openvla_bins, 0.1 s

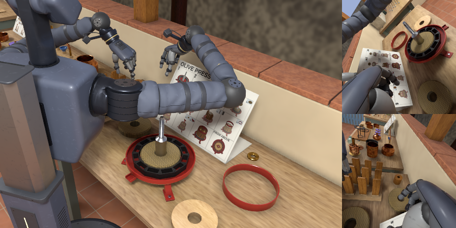R -28 -191 1293, -36 83 42, -33 -54 78, 40, tips 15 9 124, 15 86 126, 6 44 74, -10 41 66, -22 39 59. L -187 -165 1245, 4 75 66, -82 -35 46, 44, tips 15 -6 125, 15 -85 126, 6 -44 74, -10 -40 66, -21 -39 59. Base. Camera 833, 4 -83 -56

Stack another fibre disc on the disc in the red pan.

125 141 131 128 133 131 106 128 124 128 128 130 128 128 128 130 128 128 129 128 128 129 126 140 134 121 96 109 112 128 127 128 128 128 128 128 128 128 128 128 128 128 128 128 128 128 128
